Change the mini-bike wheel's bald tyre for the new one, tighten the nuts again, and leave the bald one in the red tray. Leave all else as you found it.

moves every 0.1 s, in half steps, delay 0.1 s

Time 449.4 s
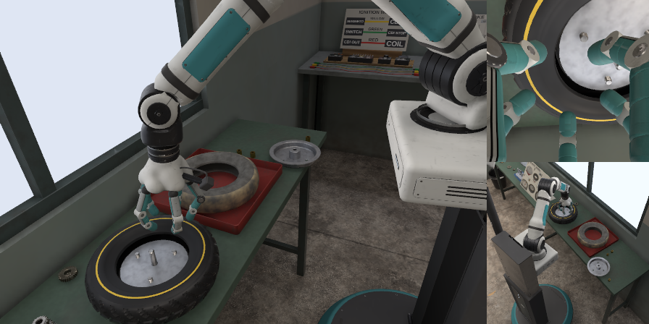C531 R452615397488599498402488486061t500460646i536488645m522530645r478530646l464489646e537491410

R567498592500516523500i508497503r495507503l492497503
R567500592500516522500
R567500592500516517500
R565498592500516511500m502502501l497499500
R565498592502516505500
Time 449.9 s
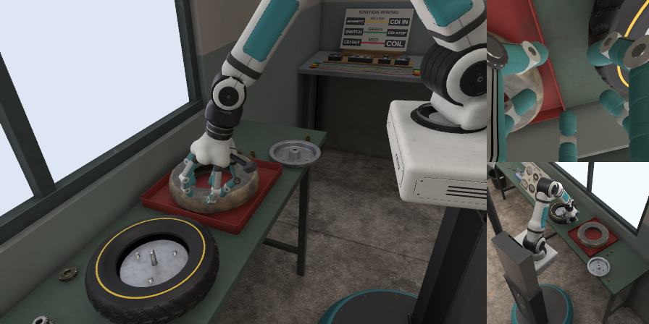C531 R469615422469595500405469501065t500459646i538487646m523533646r476532647l462488647e552477420

R565498592503516499500
R563498591503516497500
R563498591503516497500
R565500592503516497500
R565498592503516497500
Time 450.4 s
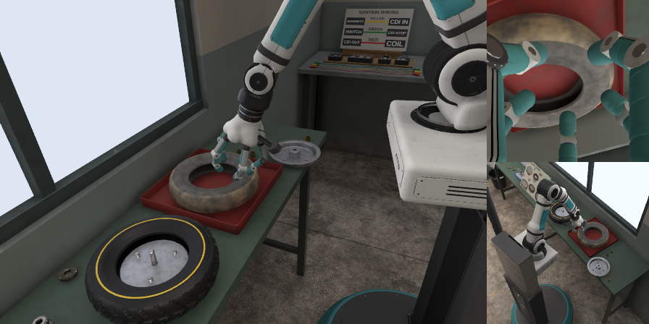C531 R486614446469595506406469514066t500459647i538487647m524533647r476533647l461487646e562472428

R565498594503516497500
R565498594503516497500
R565500594504518495500
R563498591503518493500
R563498593501516492500
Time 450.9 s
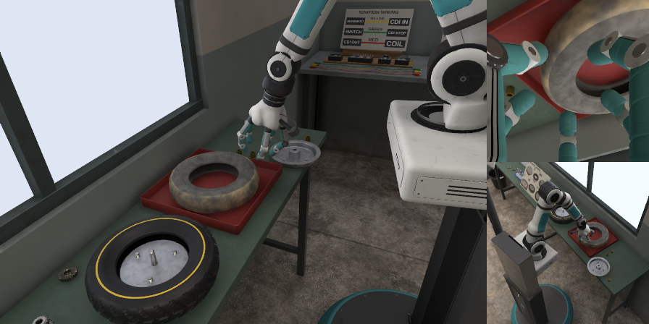C531 R503615470474596513408471528066t500459647i538487647m524533647r476533647l461487646e569470436

R562498595498516489500
R565498594494516483500
R563498593491516479500
R560498594488516480500
R561502592486516482500
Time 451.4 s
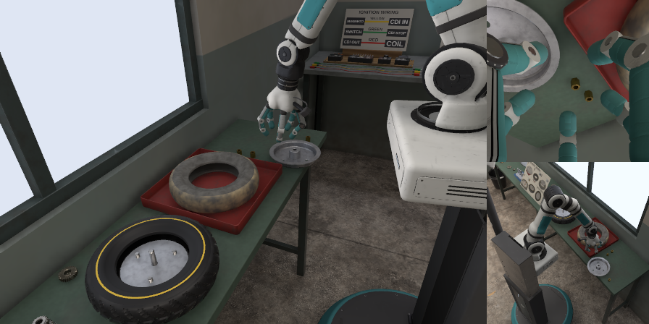C531 R520614495488599510411485542066t500459647i538487647m524533647r476533647l461487646e573471446

R559508587487516484500
R547526572490514487500
R534544550493512491500
R520550527498508495500
R508542512501506498500
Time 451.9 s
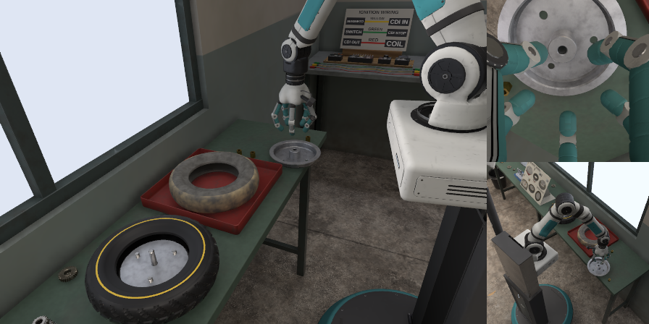C531 R532621513500600500416500554066t500459647i538487647m524533647r476533647l461487646e571478461

R504524501500504500500
hold
hold
hold
hold
hold
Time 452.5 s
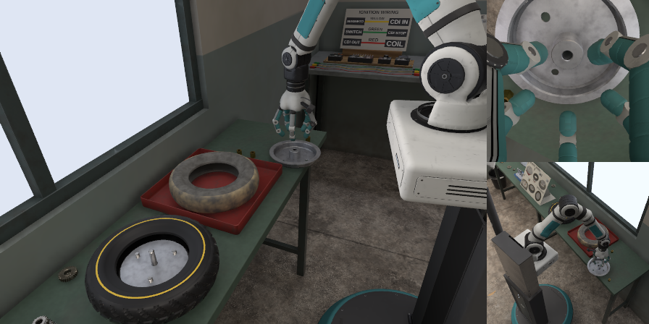C531 R533626514500600500417500556066t500459647i538487647m524533647r476533647l461487646e569482465

R501498498
R500498496
hold
hold
hold
R504524500t500503500i497501500m498497500r503497500l503501500
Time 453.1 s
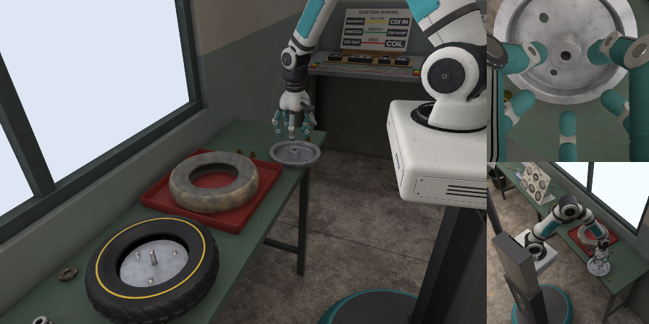C531 R532626513500600500417500556066t500459647i538487647m524533647r476533647l461487646e569481465

R505550498t500507500i494502500m496494500r503495500l506502500
R503560497t500510500i495502500m494492500r503495500l509503500
R503556499t500505500i495502500m497496500r503495500l504501500
R503548499t500504500i495502500m497496500r503496500l504502500
R503538497t500503499i495502499m497496498r504495498l504501499
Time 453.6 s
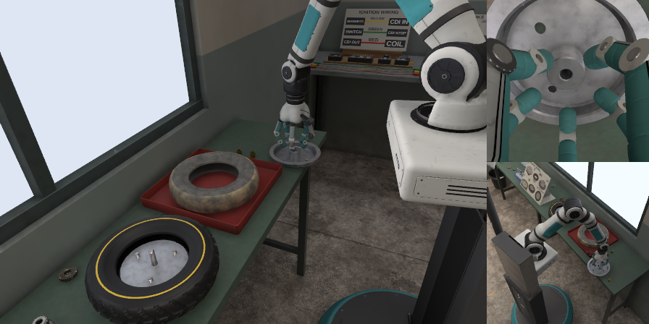C531 R533638513500600500417500556051t500468647i533489647m519527647r479528647l468489646e565488471

R503526497t500513495i483505493m489485492r511486492l517506493
R503520499t500501500i499500500m500499500r501499500l502500500
R503510499t500504499i493502498m496495498r504494498l507502498
Rt500494502i506498503m503506503r496505503l495499502
R501500498m503505502r496505502l495499502
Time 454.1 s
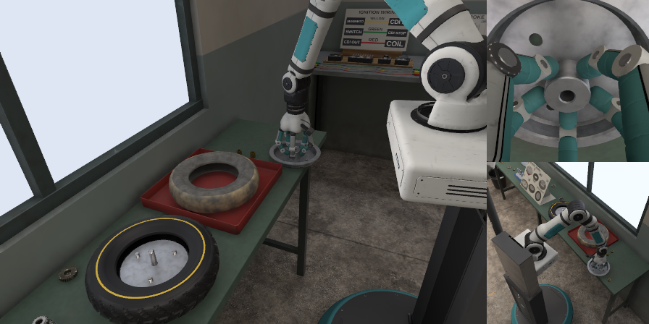C531 R533645513500600500417500556037t500473645i525492645m516521645r484521645l474491645e562492474

Rt500496502i506498502m504506503r496506503l494499503
Rt500501501i500500501m500501501r500500501l499500501
Rt500504500i496502500m497496500r503496500l505502500
Rt500506500i495502500r504495499l506502499
Rt500505500i495502500m497495500r504495500l506502500
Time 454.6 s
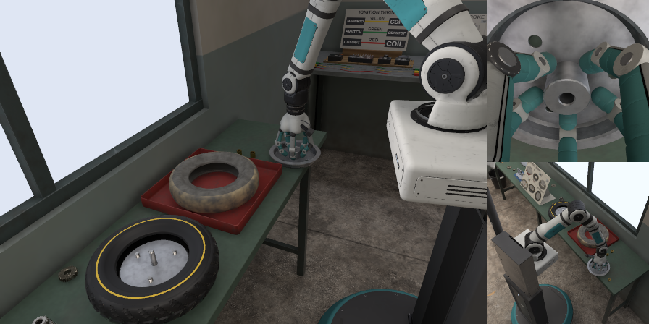C531 R533645513500600500417500556043t500471647i528491647m518525647r482524647l471491647e562493474

Rt500505500i495501500m497496500r503495500l503501500
Rt500501500i495501500m497496500r500499500l500500499
Rt500502499i498501499m498498499r502497499l503501499
Rt500513493i483506490m489485490r512484490l519507490
Rt500523487i472509481m482476481r519474480l531510481
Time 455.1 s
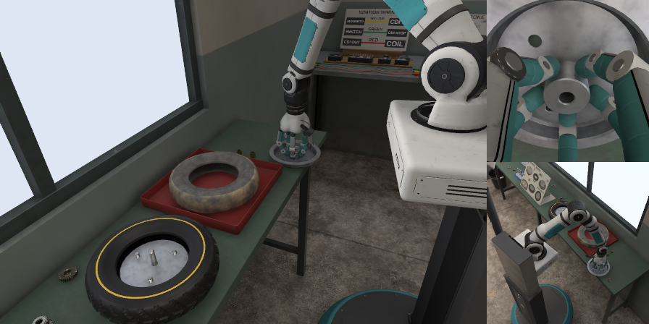C531 R533645513500600500417500556035t500475647i523493647m515520647r485521647l474491647e562493474

Rt500523487i471509481m482475480r520473479l532511480
Rm482476481r519474480l530511481
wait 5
R503494499
hold
hold
hold
